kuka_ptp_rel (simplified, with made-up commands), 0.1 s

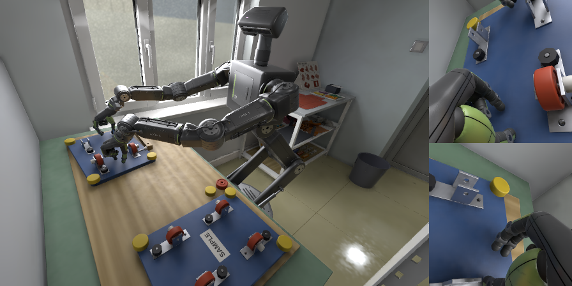R joints 63 18 -41 46 31 -62 22, 712 -248 49, 0 0 -100, 99 -10 0, 34, tips 16 20 125, 24 68 125, 7 69 125, -10 40 66, -21 39 60. L joints 69 6 -63 45 66 -54 -14, 656 -1 41, 1 0 -100, -71 71 -1, 15, tips 15 -26 124, 15 -68 125, 6 -44 74, -9 -40 66, -21 -39 59. Torso joints 342. Base. Camera 577 765 565, -37 -77 -52, -92 39 8

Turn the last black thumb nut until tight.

R: PTP_REL {A1 0.09, A2 0.54, A3 0.41, A4 -0.48, A5 0.52, A6 0.32, A7 -1.09}
R: GRIP(28.4)
R: SET_thumb({thumb_x -0.1, thumb_y 1.4, thumb_z 0.0})
L: PTP_REL {A1 -0.02, A2 0.07, A3 -0.02, A4 0.18, A5 -0.06, A6 -0.02, A7 0.13}
L: GRIP(14.3)
